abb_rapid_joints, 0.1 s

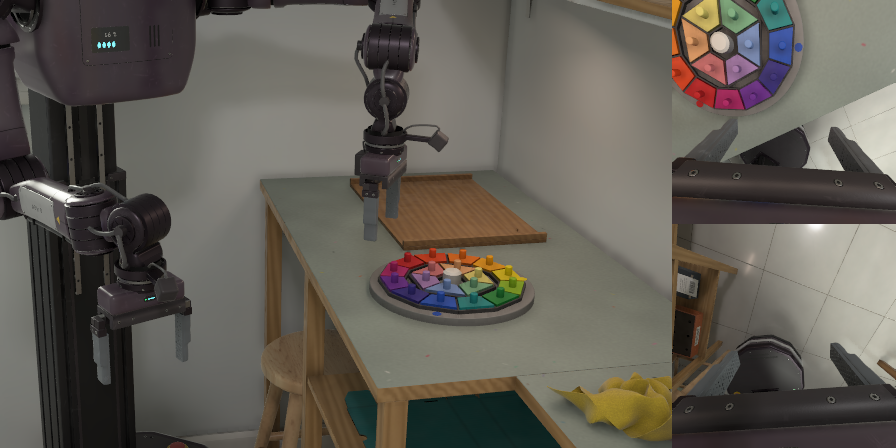R joints 7 -4 0 92 -26 -100 27, 481 -168 811, 0 0 -100, 0 -100 0, 110. L joints 92 55 -104 101 -77 -2 -11, 468 274 933, 0 0 -100, 54 -84 0, 110. Torso joints 779. Base. Camera 1632 -748 1465, -74 59 -33, 62 79 3
T_ROB_R: MoveAbsJ [7.0,-4.2,-0.2,91.8,-26.1,-99.6,26.6], vmax, fine, tool0;
T_ROB_R: g_MoveTo 110.0;
T_ROB_L: MoveAbsJ [91.9,55.1,-104.1,101.2,-77.5,-1.8,-11.4], vmax, fine, tool0;
T_ROB_L: g_MoveTo 110.0;
Set_torso [779.1];
Set_base [0.0,0.0,0.0];

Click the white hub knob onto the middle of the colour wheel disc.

T_ROB_R: MoveAbsJ [6.9,-3.9,-0.6,91.5,-25.4,-99.1,26.2], vmax, fine, tool0;
T_ROB_L: MoveAbsJ [92.5,54.4,-105.4,101.6,-76.5,-1.5,-10.3], vmax, fine, tool0;
Set_torso [781.7];
